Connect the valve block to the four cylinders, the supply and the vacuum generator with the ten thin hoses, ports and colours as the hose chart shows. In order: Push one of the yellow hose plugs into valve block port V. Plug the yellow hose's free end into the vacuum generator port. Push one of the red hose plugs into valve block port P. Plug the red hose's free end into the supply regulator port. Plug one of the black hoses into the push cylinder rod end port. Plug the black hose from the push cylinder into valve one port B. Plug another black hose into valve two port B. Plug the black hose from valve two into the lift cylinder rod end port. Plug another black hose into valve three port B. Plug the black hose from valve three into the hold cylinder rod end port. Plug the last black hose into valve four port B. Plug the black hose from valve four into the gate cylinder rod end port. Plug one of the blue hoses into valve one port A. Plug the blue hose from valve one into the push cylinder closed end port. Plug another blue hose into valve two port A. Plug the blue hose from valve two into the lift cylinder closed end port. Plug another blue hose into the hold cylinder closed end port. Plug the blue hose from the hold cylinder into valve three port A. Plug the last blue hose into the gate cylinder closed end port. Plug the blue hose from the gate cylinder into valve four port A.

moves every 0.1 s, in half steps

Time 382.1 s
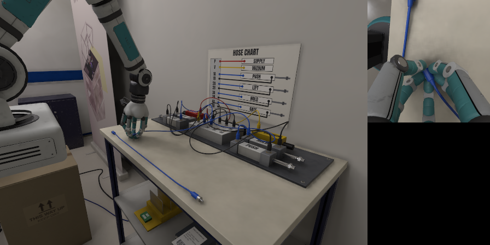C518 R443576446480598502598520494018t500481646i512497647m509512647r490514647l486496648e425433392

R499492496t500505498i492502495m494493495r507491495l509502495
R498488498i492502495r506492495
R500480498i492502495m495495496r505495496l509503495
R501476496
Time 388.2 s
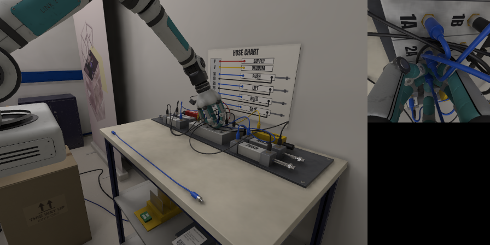C518 R533562438539591491588460477007t500487643i511497646m506509644r494509644l488498646e447445389

hold
R501510496
R501502496
R501496496
R500492498
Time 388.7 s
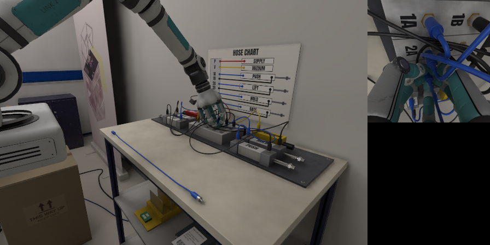C518 R533562438539592491589460477007t500486643i511497646m506508644r494509644l488497646e447444389

R500490498
hold
hold
hold
hold
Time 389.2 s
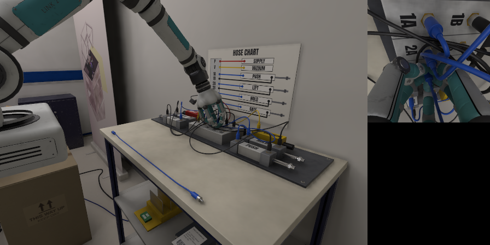C518 R533562438539592491589460477007t500486644i511497646m506508644r494508644l488497646e447444389

R500498498
R500506498502500498500
R498510498
R501514496
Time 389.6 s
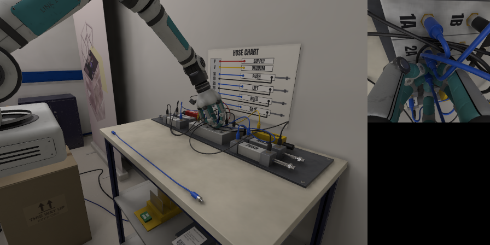C518 R533562438540591492588460477007t500486644i511497646m506508644r494509644l488497646e447444389

R501516496
hold
R501516496498500500500
hold
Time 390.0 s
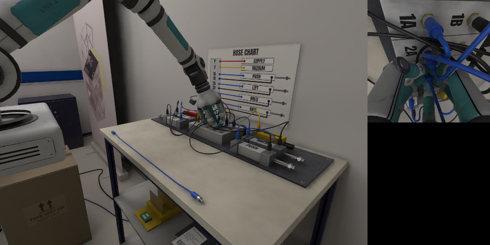C518 R533562438540591491588459477007t500487643i510497646m506508644r494509644l488497646e447444389

hold
R501510496
R501504496t500517488m483476477r517476477l532509474
R501502496t500512492i477507482m488483484r512483484l524506482
R501500496t500501499i495501494m498497496r502497496l506501494
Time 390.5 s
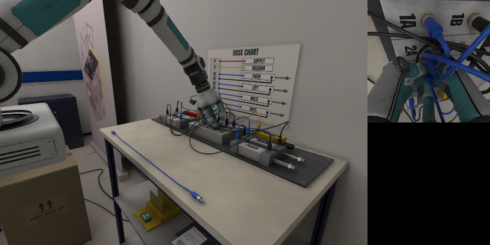C518 R533562438540591491588459477007t500486644i511497646m506508644r494509644l488497646e447444389

R499498496t500493503i508497500m505508502r495508502l493497500
R498496498t500492503i510497501m507510503r494509503l491497501
R498496498t500493503i511497502m507510503r493510503l491496502
Ri509498502m503505501r497504501l495498501
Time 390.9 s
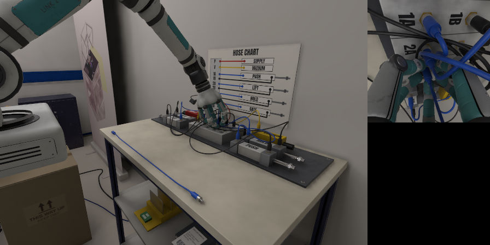C518 R534561438540591491588459477026t500479646i519494646m512517647r488517646l480494646e447444389

Ri506498501m500501500l499499500
hold
Ri501499500
R499482496
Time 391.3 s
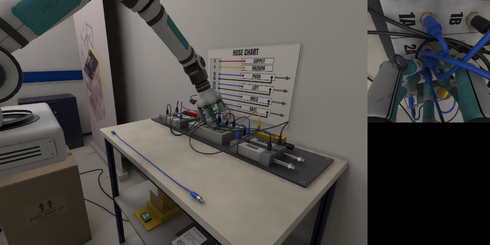C518 R534561438540591491588459477028t500479646i524492647m513518647r487518646l479493646e447444389

R499454496i499500500
R498422498i498500500
R498398498502502502500t500501499i497501500
R480392501503506507500i497501500
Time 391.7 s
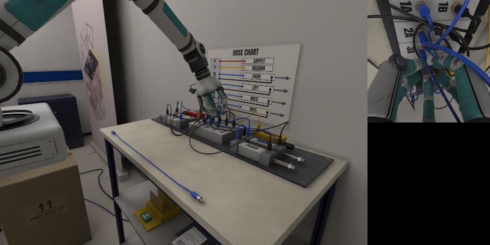C518 R533550438540591491588459477029t500477647i523492647m513518646r487518646l479493646e442438385

R451396505503510508500
R418428510502514512500
R393474513504516515500
R383504516506518517500
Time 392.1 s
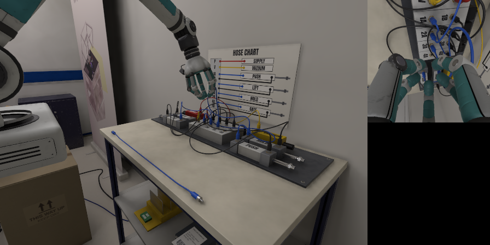C518 R516532440531595491589468467028t500478646i521493647m512518646r487518646l479493646e432430380

R379516515505520519500
R377520513507520519500
R377520513509520520500
R377520515509522520500
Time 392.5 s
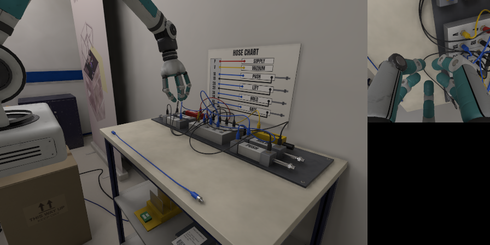C518 R493535444519598492587480454028t500478646i521493647m512518646r487518646l479493646e423425378

R377520515511524520500
R379520513511522520500
R379520513514522518500
R377522513514522518500
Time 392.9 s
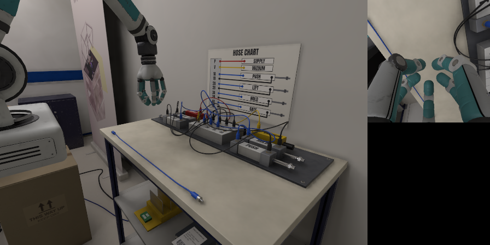C518 R462540448503600499578497438028t500478646i521493647m512518646r487518646l479493646e416422375

R377520513514520518500
R377522513512520516500
R379524513512518514500
R389534512512516512500
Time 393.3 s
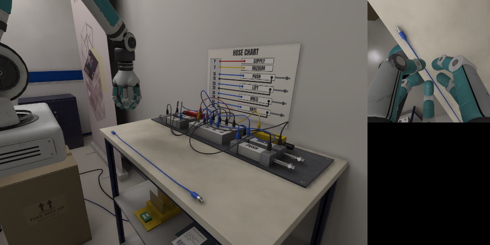C518 R435545452493599509568511427028t500478646i521493647m512518646r487518646l479493646e409420372

R406548509511514510500
R433560505507510507500
R461566503507508507500
R484562500
